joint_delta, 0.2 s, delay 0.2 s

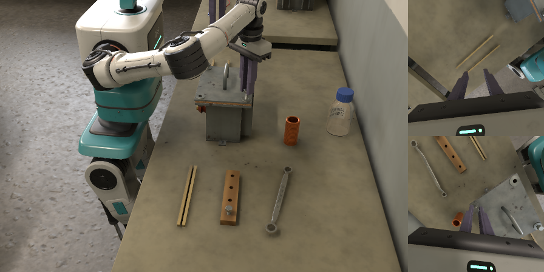R joints 114 28 -94 94 -68 96 -161, 446 -103 1109, 0 0 -100, -73 68 0, 16. L joints 146 82 -112 121 -65 114 11, 300 375 1134, 0 -1 -100, -52 -85 1, 47. Torso joints 391. Base. Camera 476 -1282 1784, -11 80 -59, 99 14 0

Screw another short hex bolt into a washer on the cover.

R484504494515485484507484 B500500500
